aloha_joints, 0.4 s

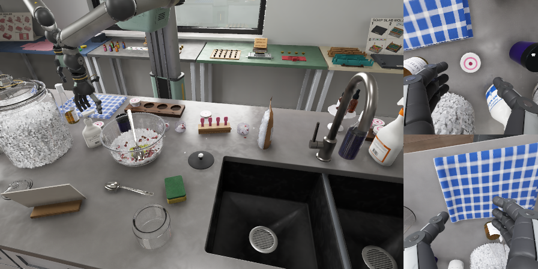R joints 100 52 -118 127 -69 -8 60, 398 -243 1057, 0 0 -100, -22 97 0, 78, tips 0 -50 145, 23 46 147, 0 46 147, -23 47 147. L joints 93 7 -117 87 -65 4 81, 513 13 1014, 0 1 -100, -2 100 1, 80, tips 0 50 144, 23 -48 146, 0 -48 146, -23 -48 147. Torso joints 931. Base. Camera 1113 936 1597, -69 -38 -62, -47 88 -3
[1.616, 0.123, -2.034, 1.511, -1.128, 0.061, 1.415, 0.63, 0.000, 0.050, 0.144, 0.023, -0.048, 0.146, 0.000, -0.048, 0.146, -0.023, -0.048, 0.147, 1.737, 0.901, -2.068, 2.216, -1.211, -0.137, 1.041, 0.62, 0.000, -0.050, 0.145, 0.023, 0.046, 0.147, 0.000, 0.046, 0.147, -0.023, 0.047, 0.147, 0.931, 0.000, 0.000, 0.000]

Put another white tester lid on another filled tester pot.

[1.599, 0.118, -2.041, 1.498, -1.118, 0.051, 1.409, 0.64, 0.000, 0.049, 0.144, 0.023, -0.048, 0.146, 0.000, -0.047, 0.146, -0.023, -0.048, 0.146, 1.737, 0.901, -2.068, 2.216, -1.211, -0.137, 1.041, 0.62, 0.000, -0.049, 0.145, 0.023, 0.046, 0.147, 0.000, 0.047, 0.147, -0.023, 0.046, 0.147, 0.930, 0.000, 0.000, 0.000]
